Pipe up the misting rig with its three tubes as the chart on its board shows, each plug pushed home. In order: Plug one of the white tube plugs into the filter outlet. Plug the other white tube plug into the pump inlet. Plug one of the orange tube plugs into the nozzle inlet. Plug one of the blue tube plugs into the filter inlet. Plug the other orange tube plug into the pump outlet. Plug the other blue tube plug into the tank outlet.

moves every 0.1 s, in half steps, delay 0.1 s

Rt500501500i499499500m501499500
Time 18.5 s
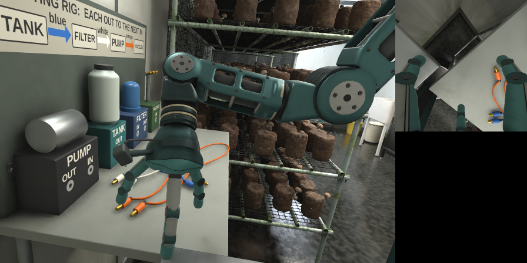C516 R494566341490599498479500598148t500416653i573542653m427542653e562509354

Rt500509501i490494501m510494501
Rt500528506i473485506m527485506
Rt500547506i468482505m532482505
Rt500548501i469482501m531482501
Rt500551490i470482497m530482497
Rt500549477i478487495m522487495
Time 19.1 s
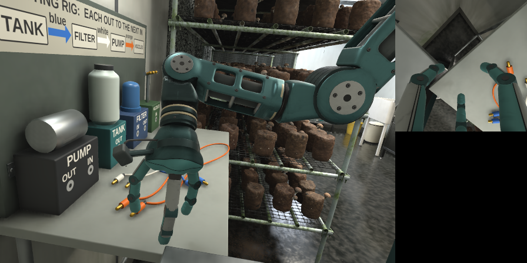C516 R494566341490599498479500598073t500461659i541524658m459524658e562509354

Rt500544467
Rt500535460
Rt500522472
Rt500511484
Rt500503493
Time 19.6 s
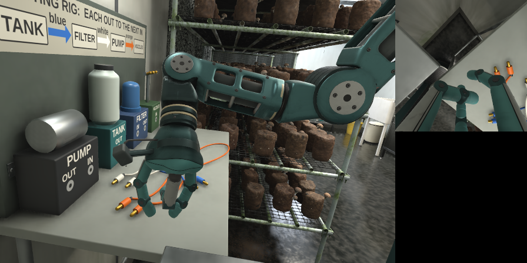C516 R494566341490599498479500598031t500527614i519511653m481511653e562509354

hold
Rt500500498
Rt500499498 B500500494
B500500481
B500500468
R500500503 B500500466
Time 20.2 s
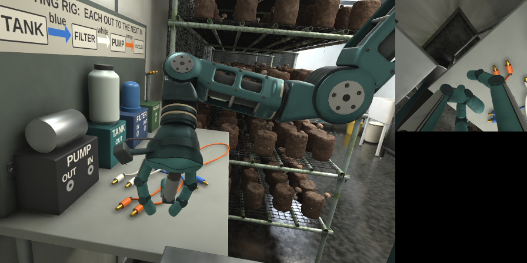C516 R494566343489599498481500598032t500529605i519511653m481511653e562509355

Rt500500501 B500500479
R500500500t500501501
B500500500
B500500499
B500500496
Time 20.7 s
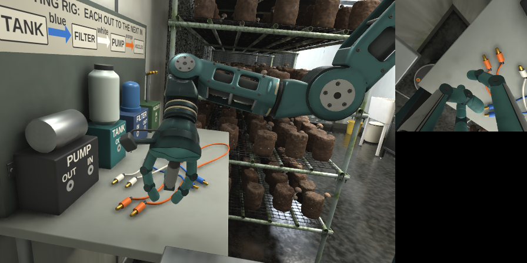C516 R494566352489599498487500599033t500530606i519511653m481511653e563509360

B500500493
B500500491
B500500490
B500500489
B500500487
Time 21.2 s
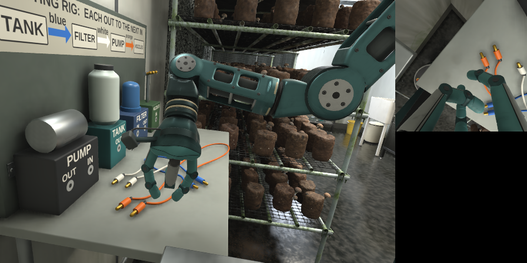C516 R494566355489599499490500599033t500530606i519511653m481511653e563509361

B500500486
B500500485
B500500485
B500500484
B500500483
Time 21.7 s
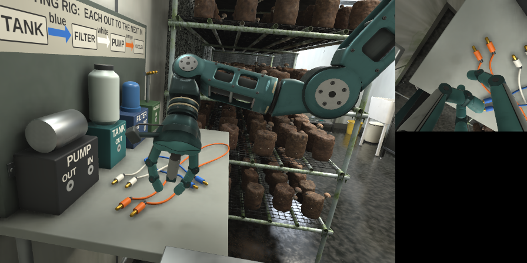C516 R494566362489599499495500600033t500530606i519511653m481511653e563509364

B500500482
B500500482
B500500482
B500500481
B500500481
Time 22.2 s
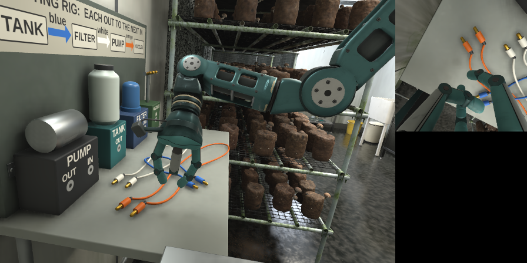C516 R495566370489599500501500600033t500530606i519511653m481511653e564509368

B500500482
B500500482
B500500482
B500500483
B500500484
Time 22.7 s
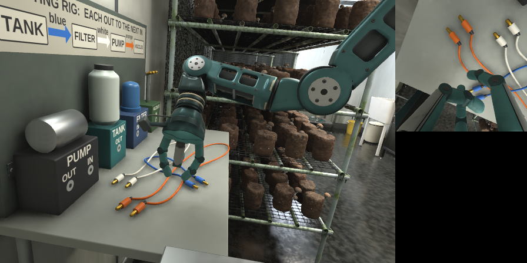C516 R497566379489599501508500600033t500530606i519511653m481511653e566509372

B500500484
B500500485
B500500486
B500500488
B500500489
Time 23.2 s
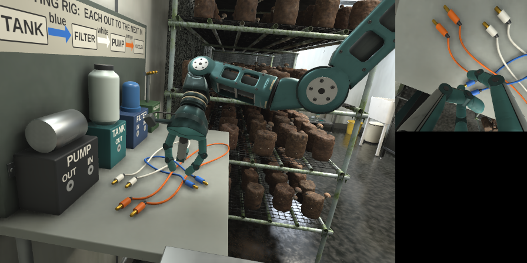C516 R498566386489599501513500599033t500530606i519511653m481511653e567509375

B500500490
B500500491
B500500493
B500500494
B500500496
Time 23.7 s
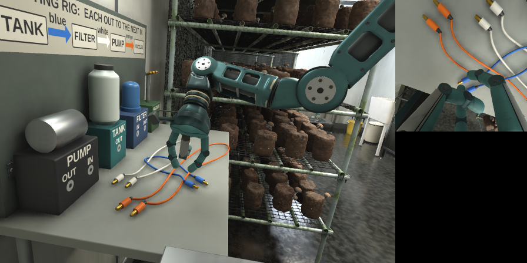C516 R499566390489599502517500599033t500530606i519511653m481511653e568509377

B500500497
hold
hold
hold
hold
hold
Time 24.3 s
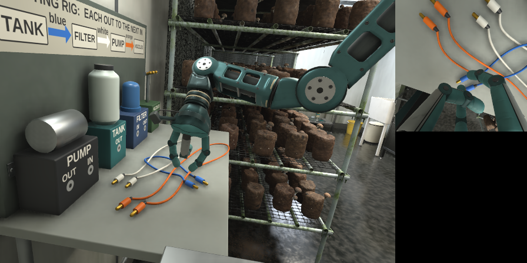C516 R500566392489599502518500598033t500530606i519511653m481511653e568509378

hold
hold
hold
hold
hold
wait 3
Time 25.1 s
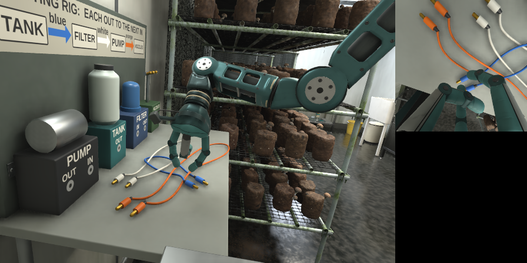C516 R500566391489599502517500598033t500530606i519511653m481511653e568509378

hold
hold
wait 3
B500500502
B500500510
B500500524
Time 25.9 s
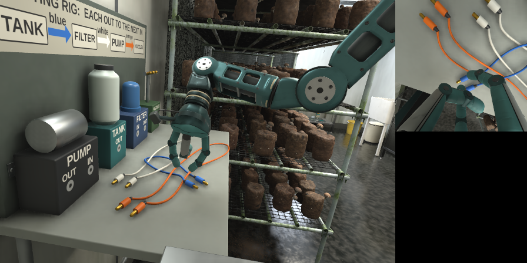C516 R500566391489599502517500598033t500530606i519511653m481511653e568509378

R499500497 B500500541
B500500555
B500500565
R500500497 B500500571
B500500575
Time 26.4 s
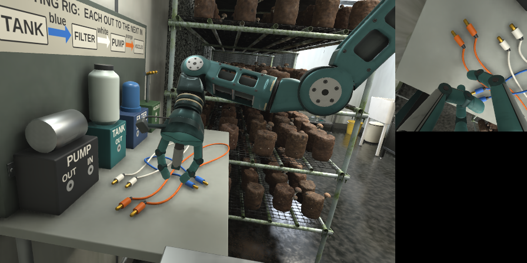C516 R495566372489599500502500600033t500530606i519511653m481511653e565509369

B500500575
B500500572
B500500564
B500500554
B500500540
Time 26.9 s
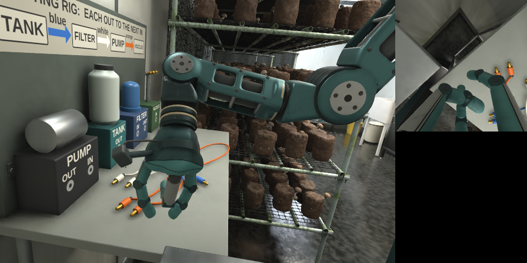C516 R495566337490599498477500597033t500530606i519511653m481511653e562509352

R499500503 B500500526
B499500509
R500500504 B491500490
B478501470
R503496505 B463502452
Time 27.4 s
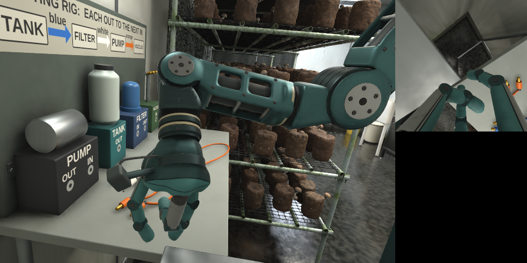C516 R497566328490599497469500595033t500530606i519511653m481511653e563509348

B453502441
B447503436
R507496500 B448503435
B454503441
B464502456
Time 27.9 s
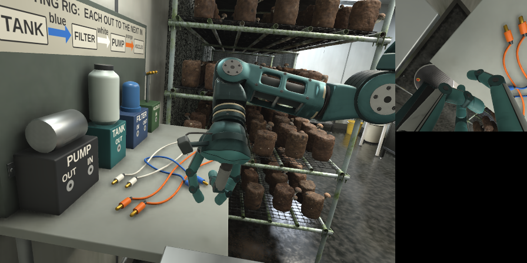C516 R519565358489599499489500599033t500530606i519511653m481511653e587509363

B478501474
B493500490
R493504496 B505500492
B512500483
R494504500 B519500469
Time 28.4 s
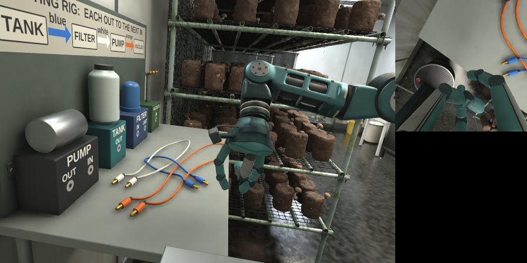C516 R529565368489599500499500600033t500530606i519511653m481511653e598509368

R499502504 B525499457
R500500506 B531499447
B535498439
B540498432
B544497425
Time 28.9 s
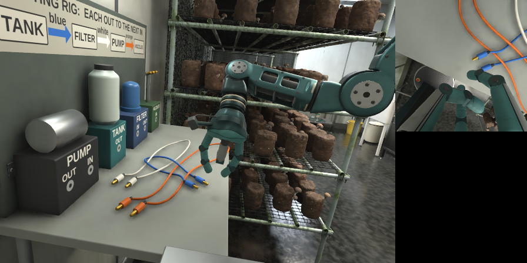C516 R520566391489599502514500599033t500530606i519511653m481511653e588509379

R499500502 B547497421
R501500503 B549496417
B550496416
B550496416
B549496419
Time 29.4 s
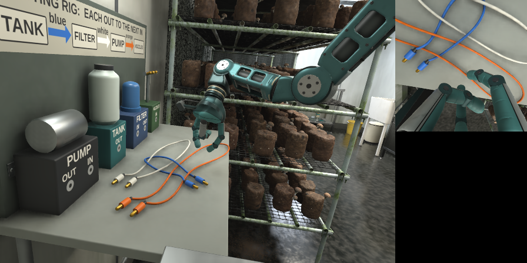C516 R512566435490599505541500591033t500530606i519511653m481511653e575509405

B547496422
B544496427
B540497434
B536497442
B531498450
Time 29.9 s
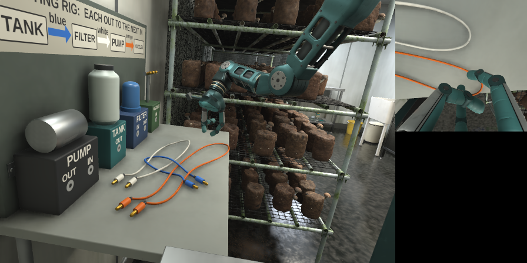C516 R518566479492599507565500576033t500530606i519511653m481511653e569509432

R500498498 B526498459
B519499471
B512499481
R500498496 B506499492
R499498494 B510499506
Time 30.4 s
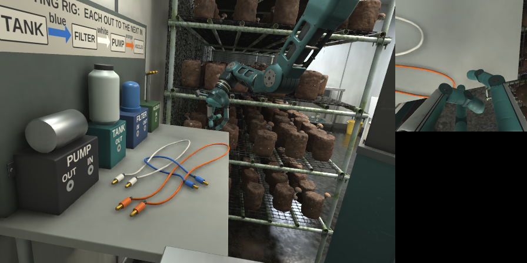C516 R524566500493599508574500567033t500530606i519511653m481511653e569509446

B522500524
B538501543
R491506509 B547502554
B547502554
B538501545
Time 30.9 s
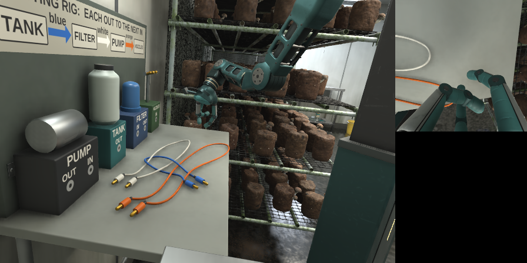C516 R507565502492599508568500573033t500530606i519511653m481511653e556509454

B522500527
hold
R515490489
hold
hold
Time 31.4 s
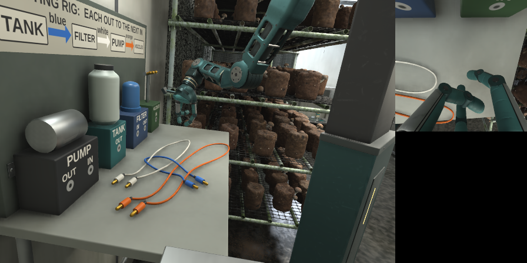C516 R491566503492599507561500579033t500530606i519511653m481511653e545509459

hold
hold
hold
hold
hold
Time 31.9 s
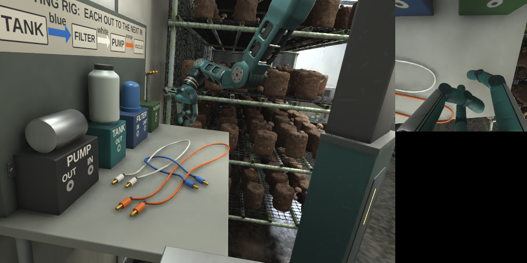C516 R491566504492599506562500579033t500530606i519511653m481511653e545509459

hold
E503500
E518500
E545500
E578500
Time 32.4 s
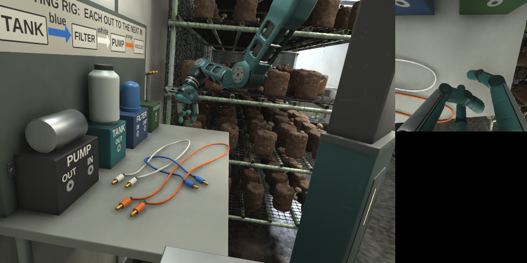C516 R492566504492599507562500579033t500530606i519511653m481511653e545509459

E611501
E636501
E651501
E654500
E644500
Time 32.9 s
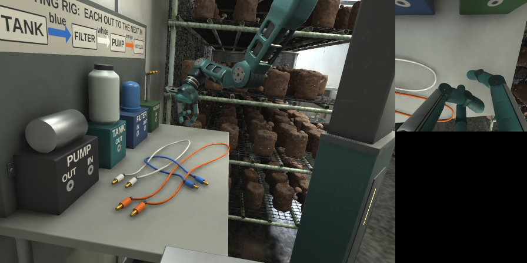C516 R492566504492599507562500579033t500530606i519511653m481511653e545509459

E623500
E592501
E556500
hold
hold
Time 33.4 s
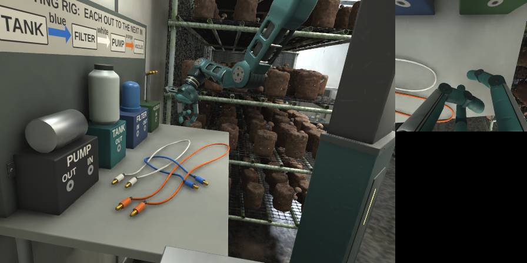C516 R492566503492599507562500579033t500530606i519511653m481511653e545509459

hold
hold
hold
hold
R497500484507492502500
R494500466516482504500
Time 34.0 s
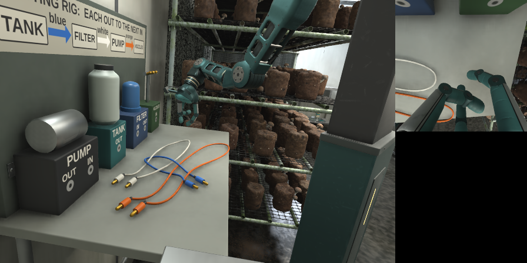C516 R492566503491599507562500579033t500530606i519511653m481511653e545509459

R491502446526472505500
R487500433533462507500
R487500427533456507500
R488500429533454507500
R489502432533454505500
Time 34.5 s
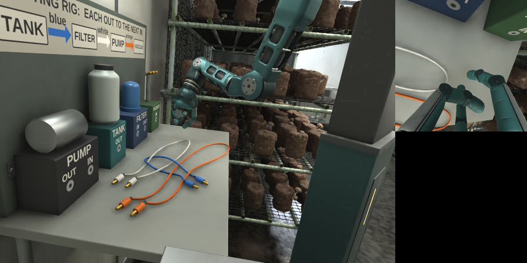C516 R489566489481594528536481591033t500530606i519511653m481511653e551516444

R490502436531454506500
R488502439528452504500
R488502439528450504500
R488502439526450503500
R491502440524450503500
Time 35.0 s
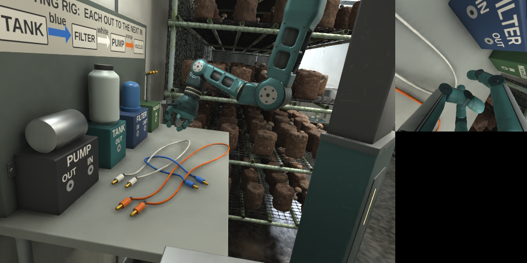C516 R485566473462583540497456590033t500530606i519511653m481511653e560520431

R489502441523450502500
R490502443523448502500
R490500443521448500500
R490502445519446501500
R490502445517446501500
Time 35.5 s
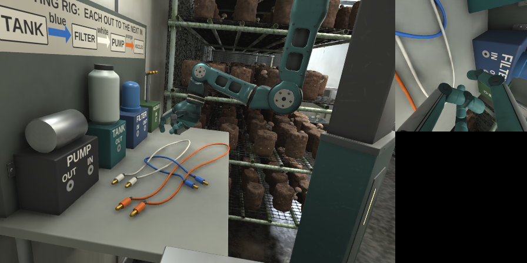C516 R482566457443575534460439568033t500530606i519511653m481511653e568521425

R489502447516446499500
R489500447516446499500
R489500447515446500500
R489502447514446498500
R489502447513444496500
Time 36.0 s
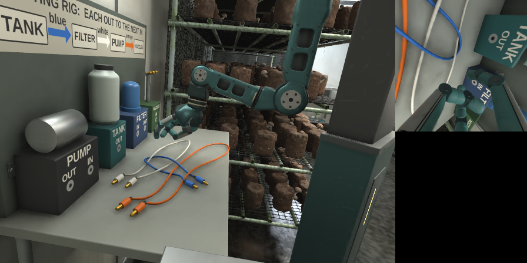C516 R479566443431571513435431532033t500530606i519511653m481511653e570521424

R487502450512444497500
R487502450510444497500
R487502450508444498500
R487500450508444498500
R487502450508444498500
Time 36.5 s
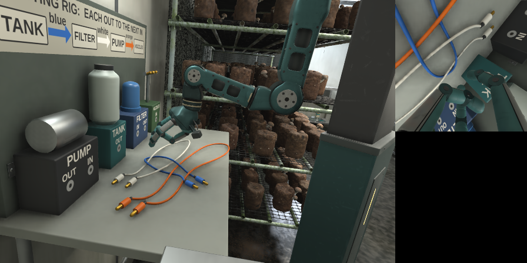C516 R476567428433573485428432490033t500530606i519511653m481511653e567521425

R488502451508444498500
R488502451505444496500
R486502452503444497500
R486504452503444497500
R486504452504442499500
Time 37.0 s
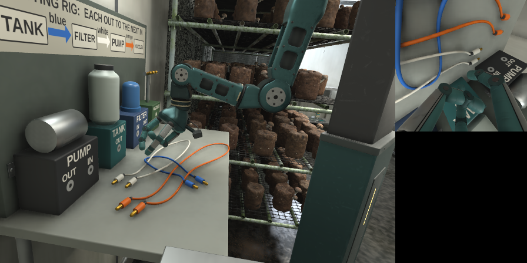C516 R473567415449576459441435453033t500530606i519511653m481511653e558520425

R486504452504442499500
R487504454501444498500
R487506456501446498500
R488506460502450499500
R490506465502462499500
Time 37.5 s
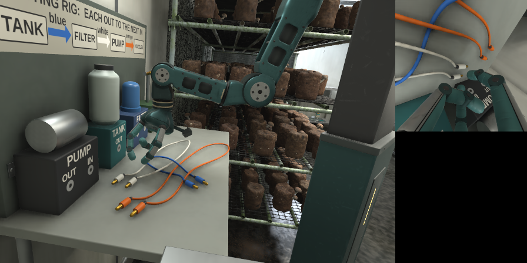C516 R470569402476578442471437428033t500530606i519511653m481511653e546517424

R493506475500476500500
R498504486
hold
R500500500500500500500
R500500500
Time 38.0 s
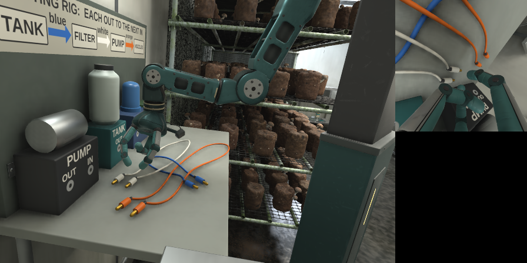C516 R469570398485578439482437424033t500530606i519511653m481511653e540516423

hold
R500502500
R493512498
R488524495
R488532495500498500500
R493534498
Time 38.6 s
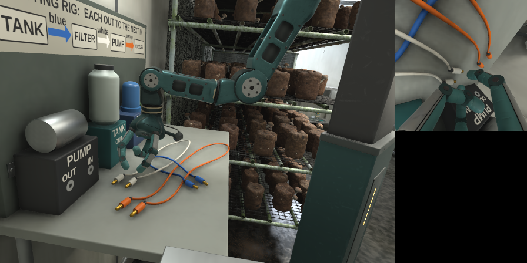C516 R468573397486578439482437424033t500530606i519511653m481511653e539515423

R498530501
R500524500
R500518500
R500512500
hold
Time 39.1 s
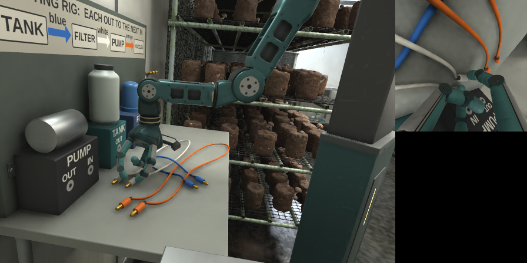C516 R467580397486578439483437424033t500530606i519511653m481511653e537514422

R500502500
hold
hold
R502504501
R503508503
R503508503
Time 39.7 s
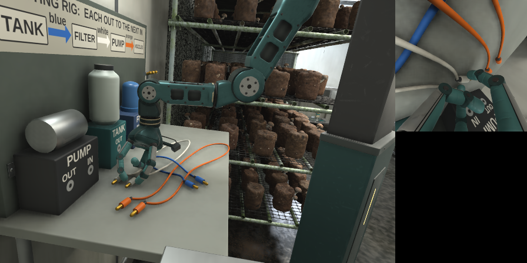C516 R467581397486578439482437424033t500530606i519511653m481511653e537514422

R501506502
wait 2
Ri499499499m501499499
Ri498499499
Ri491495499m509495499
Ri483490496m513492499
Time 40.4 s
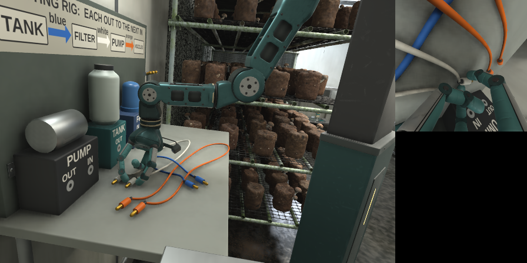C516 R467582397486578439483437424031t500530606i518511652m482511652e537514423

Ri484491497m517490497
R502504501500500500500m518489494
Rm521488490
hold
Ri488493494
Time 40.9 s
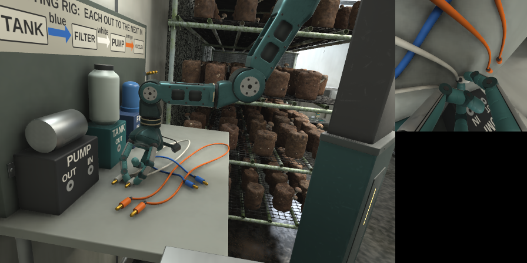C516 R467581397485577438483436425023t500530606i513508655m488507655e538515423

Rm519489490
hold
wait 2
R504492501
R506476505501502498500
R502462514500510500500
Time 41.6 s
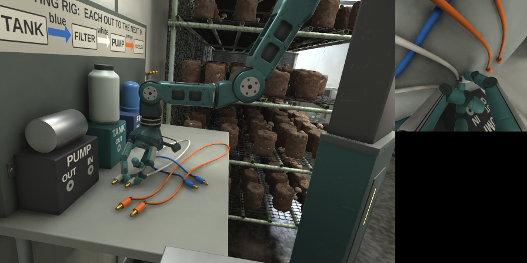C516 R468581398486577438483437425022t500530606i514508655m489506655e538515423

R503458526500520500500
R508464533500526500500
R508472535500526500500
R507480531500522500500
R505486524499516498500
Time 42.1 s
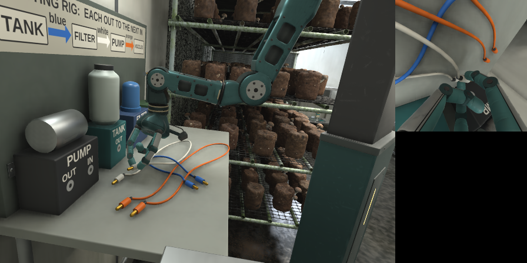C516 R469571404475578442470437428022t500530606i515508655m490506655e544517424

R502494514499510498500
hold
hold
hold
R501494512500508500500
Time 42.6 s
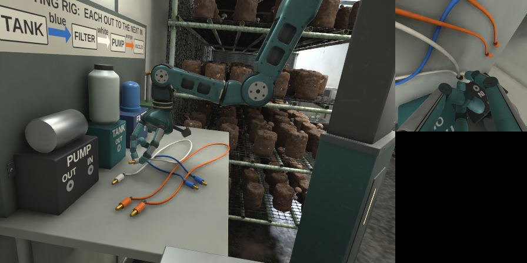C516 R469570407471578444464437431022t500530606i515509655m490506655e545517425

R504490528500516500500
R510486549500526500500
R512484563502534499500
R515484573502538499500
R514486577500540500500
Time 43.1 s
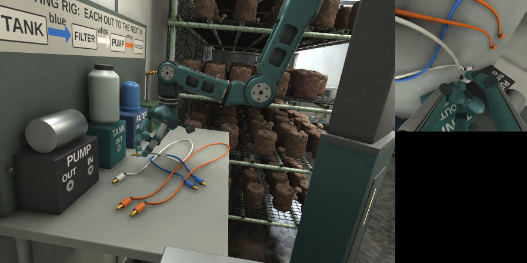C516 R470567416462578450453437438022t500530606i515509656m491505655e549518427

R515488581500540500500
R514490583500538500500
R515492587502538499500
R515494589501540498500
R514496592499540498500
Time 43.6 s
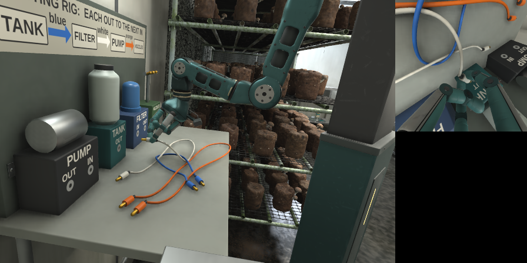C516 R473564438447578466434437458022t500530606i516509656m491505654e554519429

R511496595500538500500
R510498599502538499500
R508498600502538499500
R504498601502538499500
R499500598500538500500
